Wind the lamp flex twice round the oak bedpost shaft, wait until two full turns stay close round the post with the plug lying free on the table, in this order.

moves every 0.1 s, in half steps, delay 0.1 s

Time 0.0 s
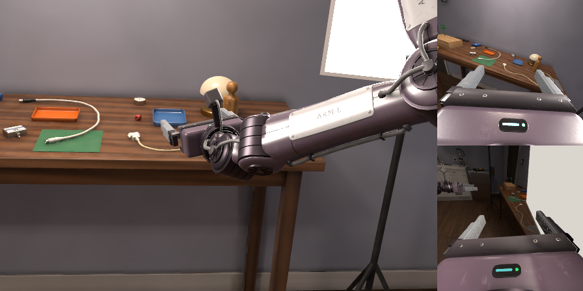C523 R609578554403516520517481597110e739524542 L495598516466507594593486535110e572545417

hold
B500502497
B501508489
R499500498 L499500498 B502517477
B503525466
B503532456
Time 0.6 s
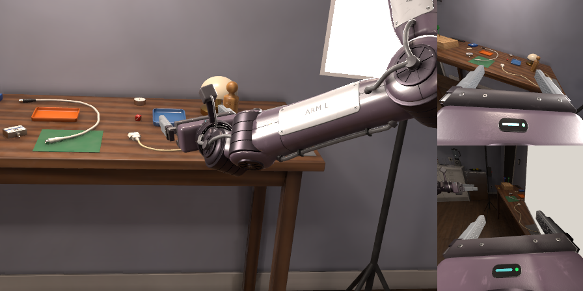C523 R609578553405516525522481596110e737524537 L493598521470507595594487530110e567545418

R492498497 B504539447
B506545439
B507549433
B508552428
B508555424
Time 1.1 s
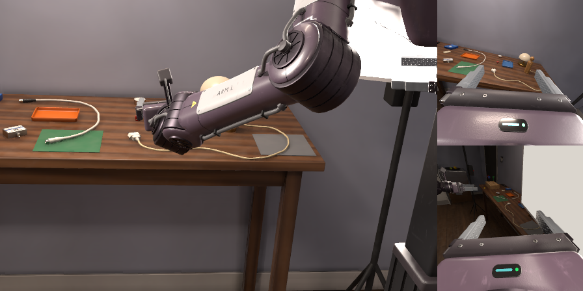C523 R601578551413516546543481588110e725524509 L481598545492507599599486508110e533545428

B508556422
B508556423
B508555425
B508552428
B507548433
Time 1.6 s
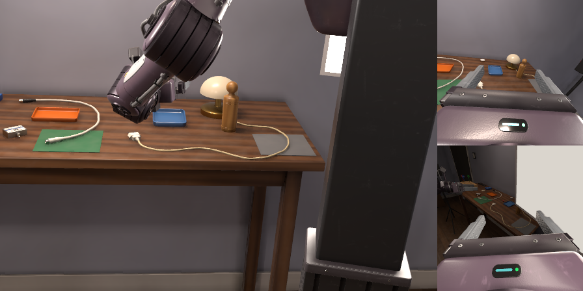C523 R591578550430516569567481572110e698524474 L475598580522507597597486479110e491545453

B506544439
B505538448
B504532457
B503524467
B501516477
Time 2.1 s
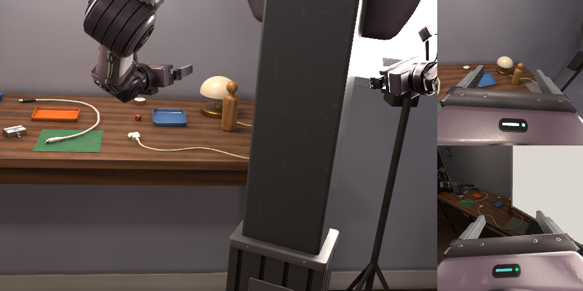C523 R585578553444516581579481558110e672524455 L477599604540507591591486461110e465545479

B500508488
hold
hold
hold
hold
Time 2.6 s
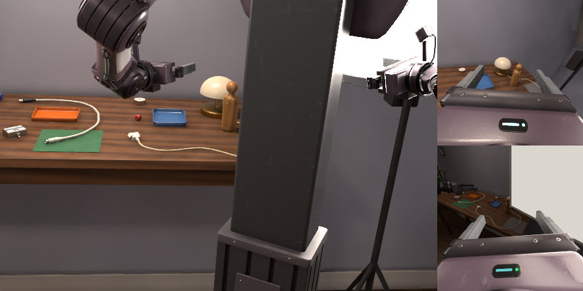C523 R585578552448516584582481554110e667524451 L479598608544507590589486457110e461545484

hold
L491510504494494501460
L486522507486488503460
L481530507479484502460
L479536508473482504500
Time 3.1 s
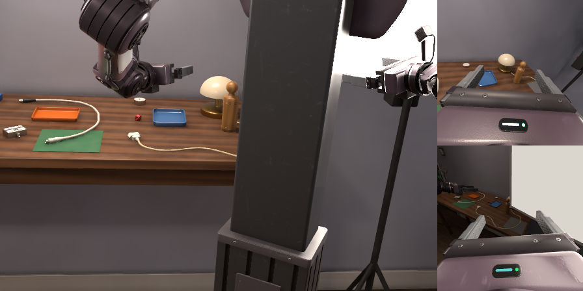C523 R584578553448516584582481555110e667524451 L477602610538514591592484464110e462546484

L477540511471480505500
L475542512471478505461
L474542510470478503500
L476540510470478503500
L476540510471478505500
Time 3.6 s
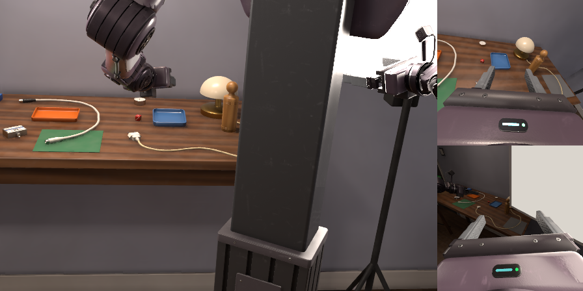C523 R585578553448516584582481555110e667524451 L470613613520540590597481487064e464548484

L477540507471480505500
L477540507471480505500e508522521
L477540507470478503500
L478540509472478502500
L478540509473478504500
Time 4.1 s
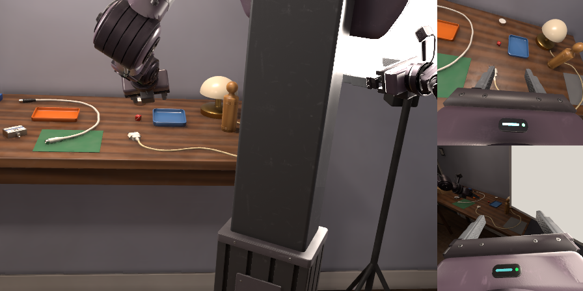C523 R585578553448516584582481555110e667524451 L464624615501563577598484512064e466553489

L478538509471480505500
L478538506471480505500
L481538507471478505500
L481538507470478503500
L485530505477482502500
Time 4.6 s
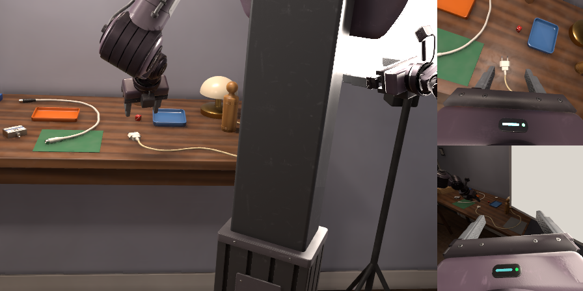C523 R585578553448516584582481555110e667524451 L458635618484581556594494535064e466560501

L491522504484488503500e510518535
L496512500490494503500
L498502496496498500500
L498498496
hold
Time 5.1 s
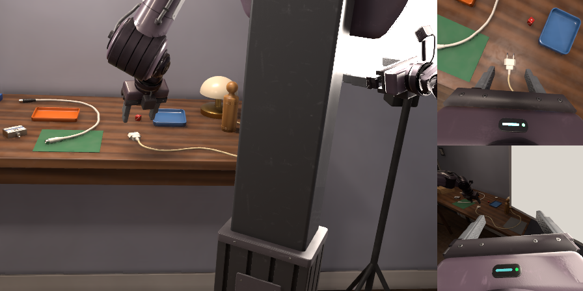C523 R585578553448516584582481555110e667524451 L456640619479587545591500542064e468564508

hold
hold
L499506503500500500496
L496514506
L492528511
L488540517
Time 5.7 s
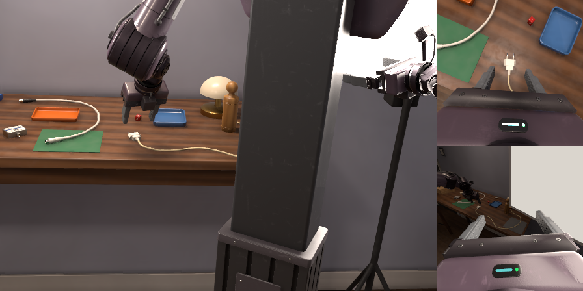C523 R585578553448516584582481555110e667524451 L456641620479587545591500542064e468564510

L489542519
L491538518
L492532515
L494526512
L495518509e510506515
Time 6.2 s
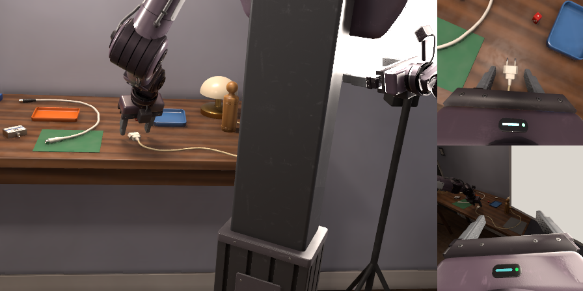C523 R585578553448516584582481555110e667524451 L453652625479587545591500542060e468566518

L495512504
L498506501
hold
hold
L499498498500498500460
L499498498500498500460
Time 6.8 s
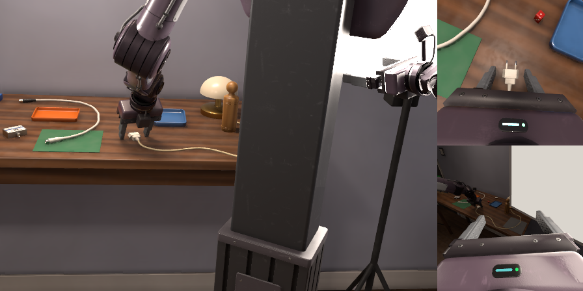C523 R585578553448516584582481555110e667524451 L452656626479587545591500542060e469567521

L502498499502500499460
hold
L499500498
L499500498500500500466
hold
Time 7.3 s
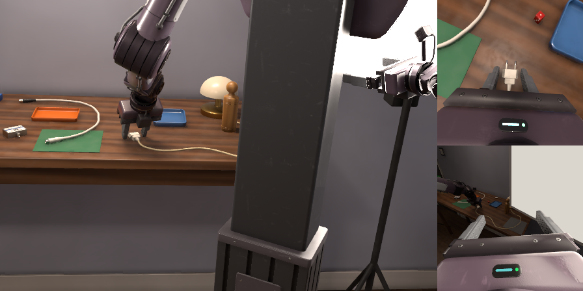C523 R585578553448516584582481555110e667524451 L452655626479587545590499543045e469567521

L499498498
L499496498
L500482500
L504464505500504500500
L514444520500514500500
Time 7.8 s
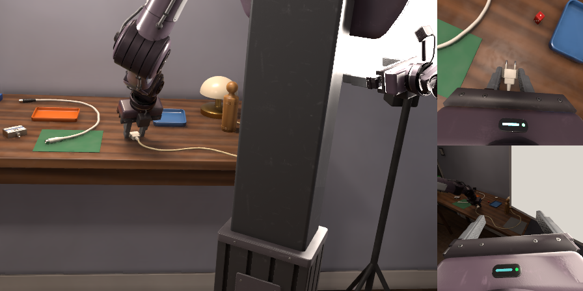C523 R585578553448516584582481555110e667524451 L452654627479587545590500543034e469567521

L527432538500526500500e487496511
L540436556500532500500e493500532
L550450567500532500500e498502550
L553464572500532500500e500500564
L552474570500530500500e504500567
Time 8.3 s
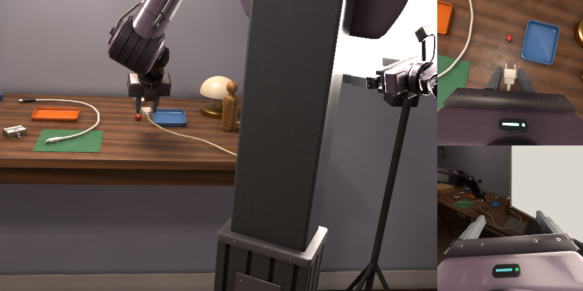C523 R585578553448516584582481555110e667524451 L461639639489587549598500521034e466566526

L540482554500524500500
L527490533500516500500
L514494515502508499500
hold
hold
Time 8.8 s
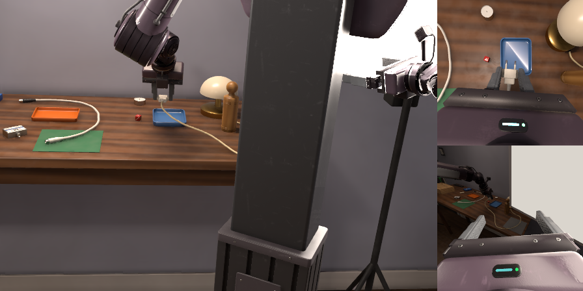C523 R585578553448516584582481555110e667524451 L470635652499587550600500502034e466566539

hold
hold
hold
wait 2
L500496496
hold
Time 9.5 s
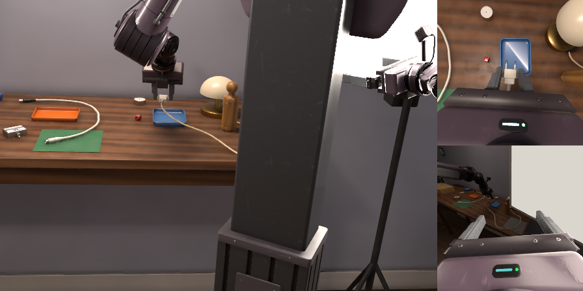C523 R585578553448516584582481555110e667524451 L470635652499587550600500502034e466566539

hold
hold
L517494507499508498500
L536488516499518498500
L552484526500528500500
L567480537500534500500e514496547
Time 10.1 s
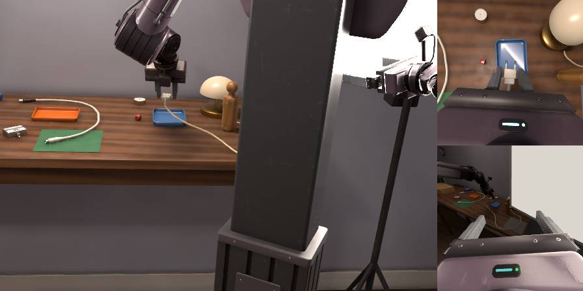C523 R584578553448516584582481555110e667524451 L474634653503587550600500496034e467565541

L570480539500536500500e518494556
L569482538500538500500e517488558
L565484533500538500500e517486558
L565484529502538499500
L561486521502538499500e506476557
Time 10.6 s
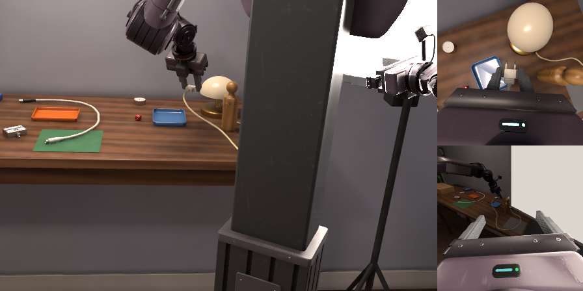C523 R585578553448516584582481555110e667524451 L491630663517587547594500465034e470563555

L558486514499538498500e503470556
L554488510499536498500e503468556
L556490506500536500500e510470553
L563492505500532500500e518470551
L573494505500528500500e528474549
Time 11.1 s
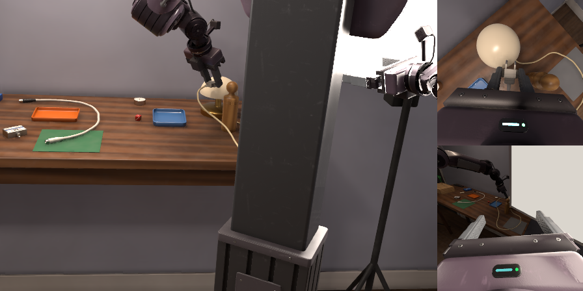C523 R585578553448516584582481555110e667524451 L507627669533587538576500435034e472556569

L580500505498518501500e536480543
L586508503498512501500e547488537
L588506508500514500500e555482540
L588504513502516499500e561470548
L588504511502510499500e561474539
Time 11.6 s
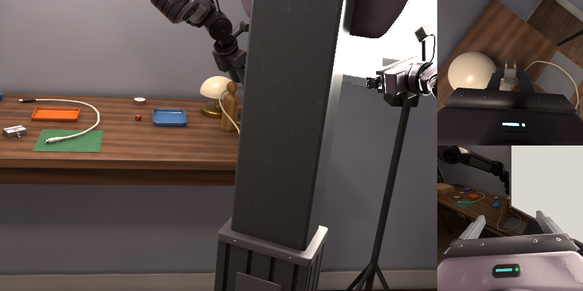C523 R585578553448516584582481554110e667524451 L531628671540587529559499420034e482550581

L586508503502502499500e556486524
L590512488503494496500e545504505
L589514473503486496500
L574516446505482493500
L556512426510478488500
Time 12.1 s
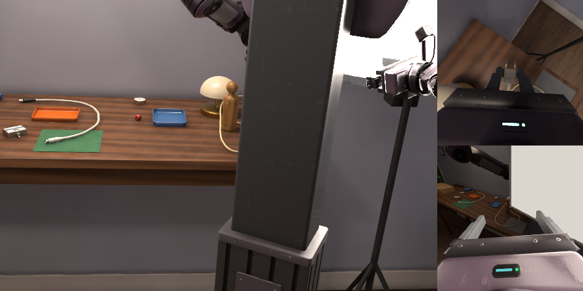C523 R585578553448516584582481555110e667524451 L555632671541586530560500420034e494549585

L531504412513476485500
L513496403516476483500
L493494399518478482500
L480490399518482482500e424518408
L463486405517486485500e425504414
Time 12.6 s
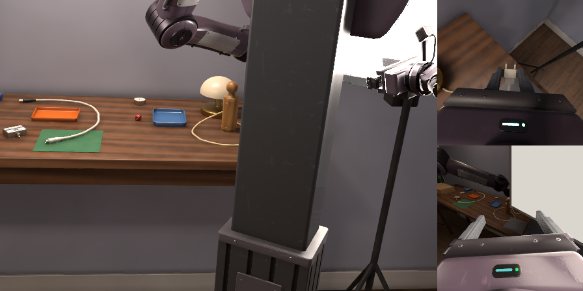C523 R585578552448516584582481555110e667524451 L563633647543575549575500434034e477562562

L447486410518488487500e424490421
L434486419520486486500
L421486429521484488500
L410484439520484490500
L402484450520484490500
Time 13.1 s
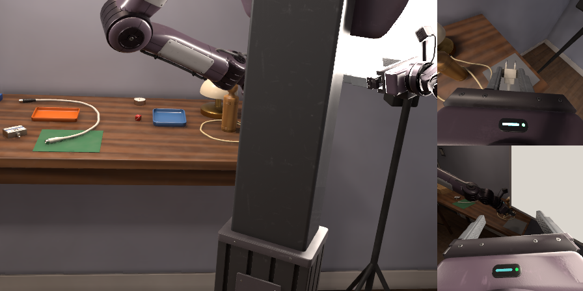C523 R585578553448516584582481555110e667524451 L551629625545561565583499444034e456559540

L397486461518482491500
L393490467514480493500
L389492472512480497500
L387494477508482498500e466460466
L387496477504480500500e471462467
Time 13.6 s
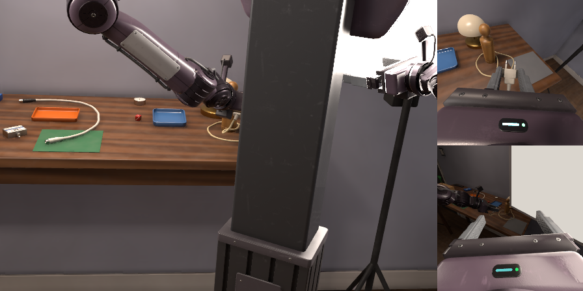C523 R585578553448516584582481555110e667524451 L521625612536546581592499460034e443547528

L388500474503476501500e475462472
L389506467497474504500e480464476
L391512459489472505500e478460477
L393516454482472504500e478456482
L393518454479474503500
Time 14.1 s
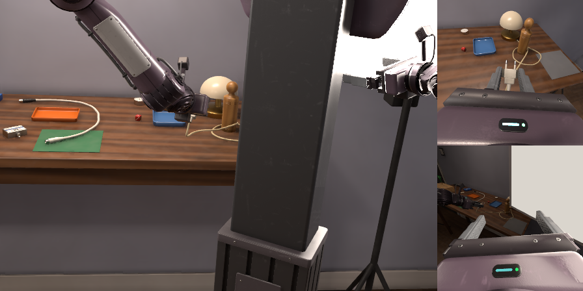C523 R585578553448516584582481555110e667524451 L491626603517548586598499481034e436536521

L391520457479474503500
L390522465479472502500
L390522475480474501500
L388520485481474502500e482454536
L388520494482474500500e482446587
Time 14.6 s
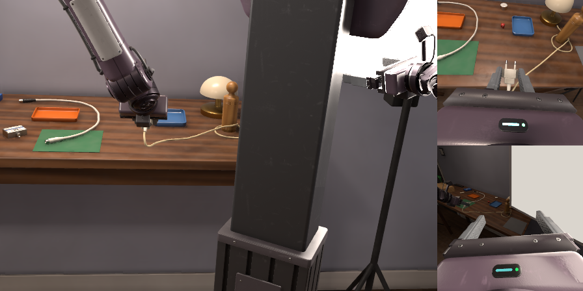C523 R585578553448516584582481555110e667524451 L461632593496564577600499506034e430523521

L389520500484476499500e491448613
L389520509486476498500e502458606
L391520513486476498500e510466589
L396518515486478498500e513474572
L405516515488478497500e512486548
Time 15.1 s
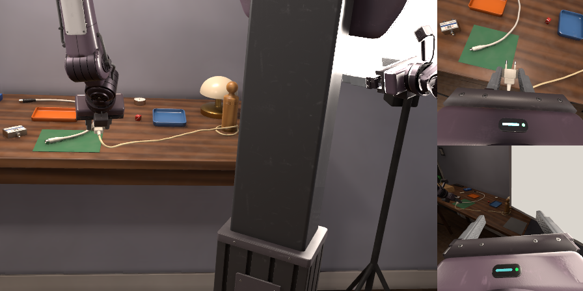C523 R584578553448516584582481555110e667524451 L431638595482575564596499528034e429512545

L421512516490482498500e509494533
L434510516492484497500e507500519
L450510511493488499500e504502509
L461506510496492500500e503508505
L477504502496496500500e501504502
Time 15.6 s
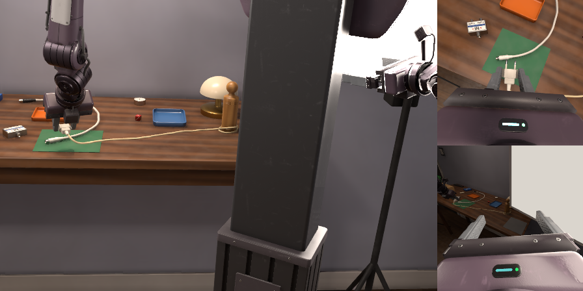C523 R584578553448516584582481555110e667524451 L410642600474580554590499544034e431510553

hold
hold
hold
hold
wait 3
L507490514500504500500
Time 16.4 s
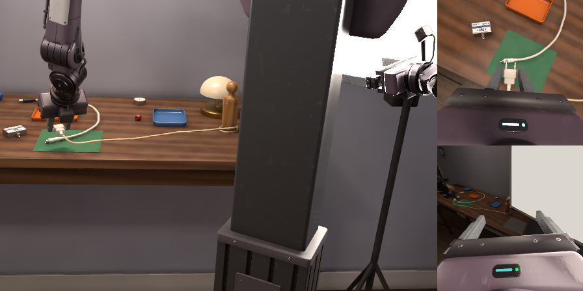C523 R584578553448516584582481555110e667524451 L407643601473581552589500546034e431511553

L517478534500508500500
L529466559497514499500
L543458579496520500500
L552456588497522499500
L560460587497520499500
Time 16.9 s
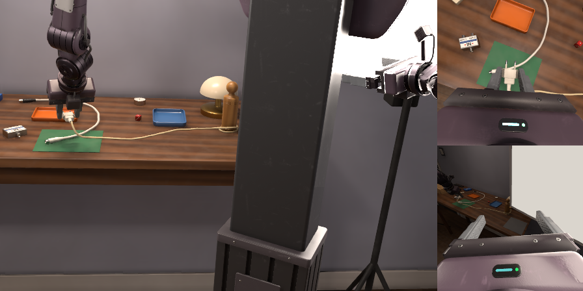C523 R584578553448516584582481555110e667524451 L412636613479582553593500537034e433505560

L565462584497520499500
L571464579497522499500
L578468573497522499500
L583472571499520498500
L587480569500520500500
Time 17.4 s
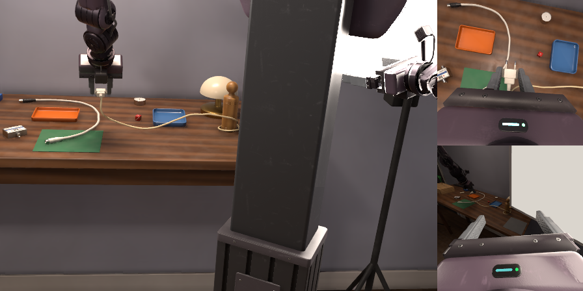C523 R584578553448516584582481555110e667524451 L431627637490584554598500517034e435501564

L589488568498522501500
L591496565497522499500
L596502560496524500500
L604504554496526500500
L608502548497526499500
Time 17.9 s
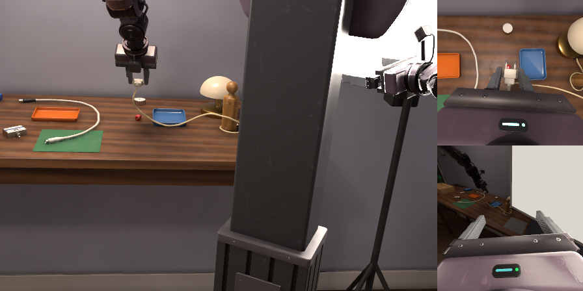C523 R584578553448516584582481555110e667524451 L455625656502585552600500497034e436524558

L610504535497530499500
L612506524498532501500
L612506515500534500500
L606506509500538500500
L595502507500538500500
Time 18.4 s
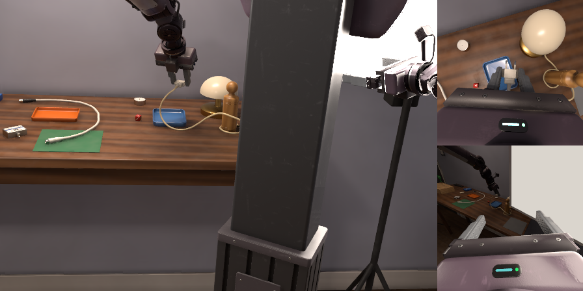C523 R585578553448516584582481554110e667524451 L485628666516587547595500468034e449537567

L580500505500538500500
L565494506500538500500
L557490508500538500500
L559488507499536498500
L565490506500534500500
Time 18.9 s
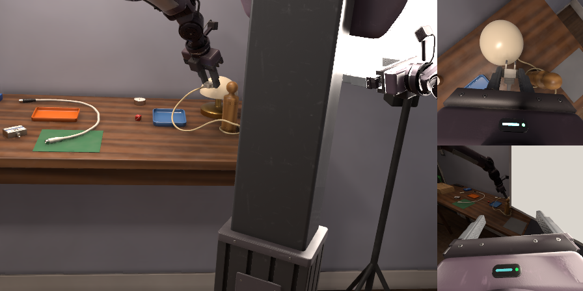C523 R585578553448516584582481554110e667524451 L505628668531587539579500438034e459540576

L576498505500524500500
L586506503498512501500
L590506507499512503500
L589504515502518499500
L589504515503514496500
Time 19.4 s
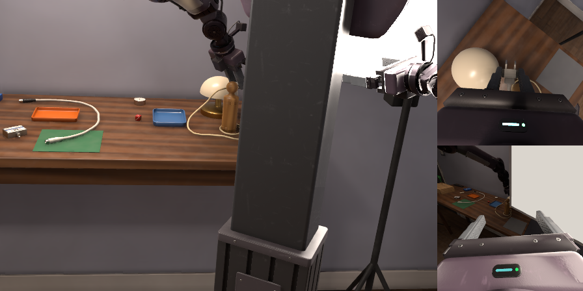C523 R585578553448516584582481554110e667524451 L528628671539587529561500421034e474541585

L590506507
L591512496502496499500
L591516481504490498500
L582516454506484495500e506546466
L570514428508478489500
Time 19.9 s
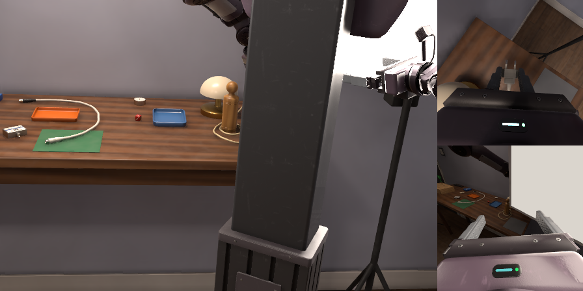C523 R585578553448516584582481554110e667524451 L553631672541586530558500419034e492543589

L542508413513474485500
L516500405516474483500
L490494401518478482500
L469490399518482482500
L450486406520486481500e411498426
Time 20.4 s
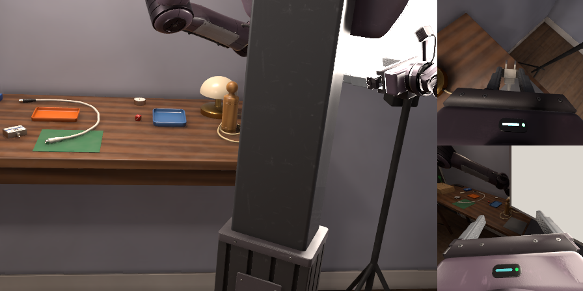C523 R585578552448516584582481555110e667524451 L564633652543578546573500432034e475556571

L438484412521486483500
L426484420522484485500
L417484429520484486500
L406482439521482488500
L400482449521480488500
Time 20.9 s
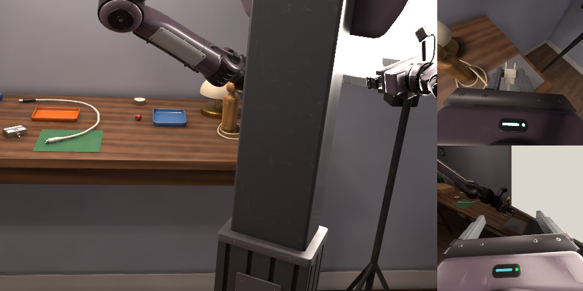C523 R585578553448516584582481555110e667524451 L546629626544559567584500445034e452551553

L393486463518478491500
L386488475515476495500
L381492489510472497500
L380496500506470499500
L389504509501466502500
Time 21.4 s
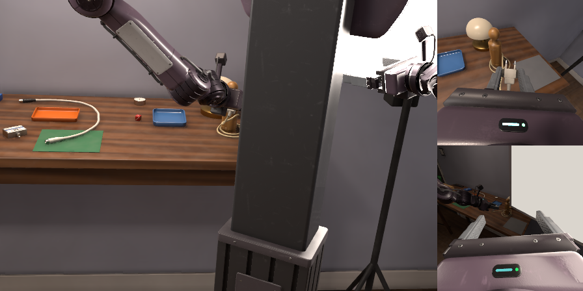C523 R585578553448516584582481555110e667524451 L517625617532545583594499465034e441543543

L401510512493464503500
L415514512487462504500
L424516512484464503500
L438518510484470503500
L452516506486476503500
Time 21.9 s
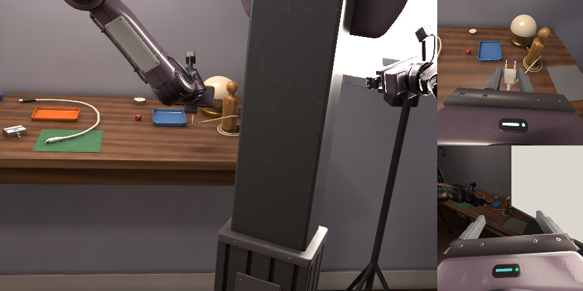C523 R585578553448516584582481555110e667524451 L492627621503551586600499497034e439540541

L470508501489484501500
hold
hold
hold
hold
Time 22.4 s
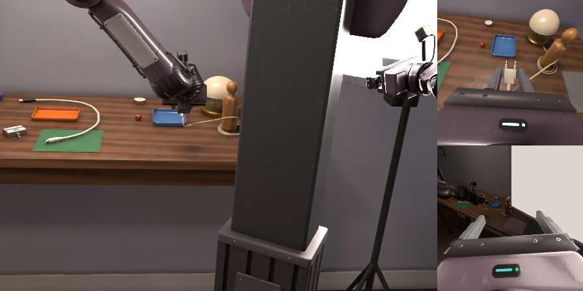C523 R585578553448516584582481555110e667524451 L485630622493557582600499510034e438539542

L499500498
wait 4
L488504494496494502500
L476510492494484501500
L462514490494474501500
L452516488491468500500
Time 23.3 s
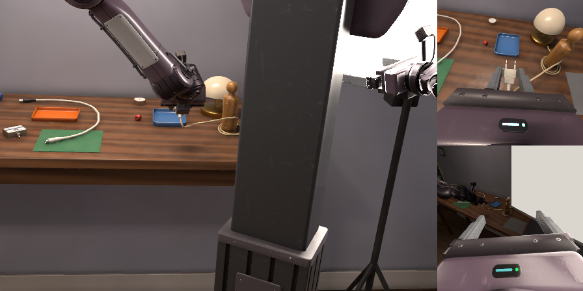C523 R585578553448516584582481555110e667524451 L483631621488559580599499516034e438539541

L447518488488466499500
L446520490490466498500
L445520491489466496500
L443520492489466496500
L444520494488466494500
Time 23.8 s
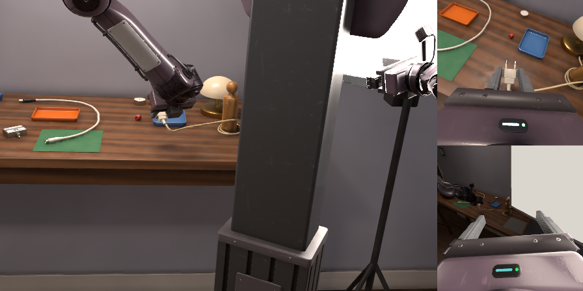C523 R585578553448516584582481555110e667524451 L471636619468565569590499543034e440542538

L445518496488466494500
L444518498488466494500
L443518501490466494500e525536470
L444518503490466494500
L443518506489466492500
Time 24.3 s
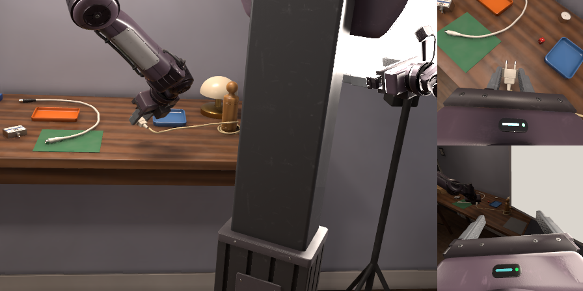C523 R585578553448516584582481555110e667524451 L455641619452574547569499573034e444548531

L443518510491466491500
L443520512493468490500
L445518515493468490500
L449518518495468489500
L459516520495472489500
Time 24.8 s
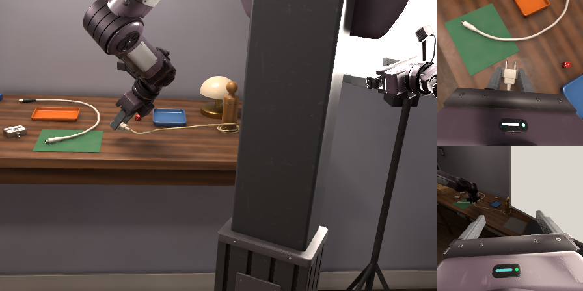C523 R585578553448516584582481555110e667524451 L440647622448582524542500591034e455559530

L466514517496476491500
L472508516498480492500
L481506511499486494500
L494502510
L505500511500502500500
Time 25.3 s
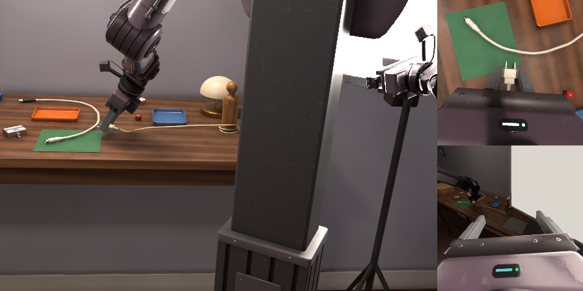C523 R585578553448516584582481555110e667524451 L432651627451587511522500598034e463564539

L517498516500506500500
L527502523500510500500
L531504527500512500500
L534504528502512499500
L534504528502512499500
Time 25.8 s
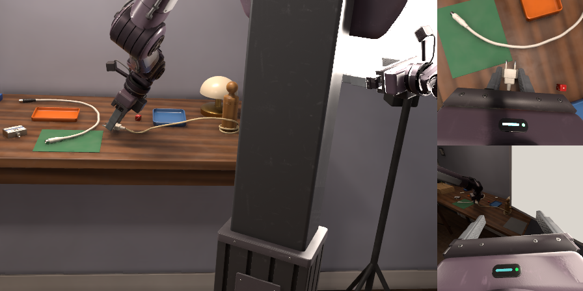C523 R584578553448516584582481555110e667524451 L436651632452587513526500596034e464563544

L534506528500512500500
L533508526500512500500
L528512522500512500500
L519510515500508500500
L512506510502506499500
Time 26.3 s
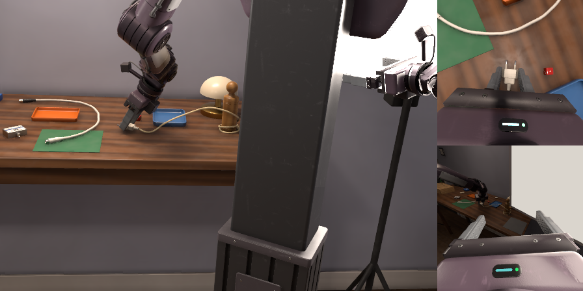C523 R585578553448516584582481555110e667524451 L446654640454587519538500592034e467563550

hold
L502500499500500500500
L501500497
hold
hold
